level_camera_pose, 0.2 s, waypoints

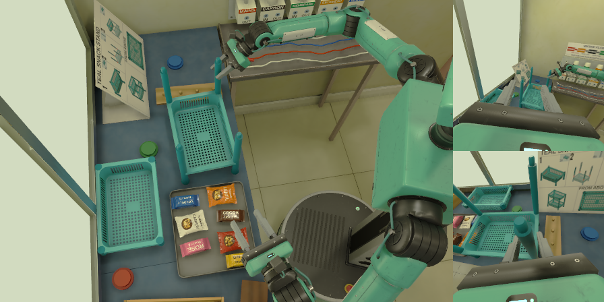R -1 1197 896, -73 60 -34, -42 0 91, 36. L 75 945 264, -48 9 87, 88 8 47, 55. Base. Camera 1433, 3 90 43, 100 -3 0
R500799474427560466458500591036 L519736316452509587588508547055 B500500500

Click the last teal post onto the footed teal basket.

R500799475427561468459499591048 L511746319455516588589508544045 B499500500
